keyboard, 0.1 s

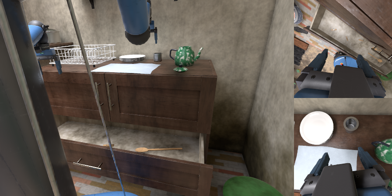R 3 56 1091, 6 85 52, 100 -3 -7, 94. L -543 186 888, 1 100 4, 99 -1 11, 94. Base. Camera 1010, -1 38 93, 100 4 0

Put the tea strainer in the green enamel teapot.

L> f9
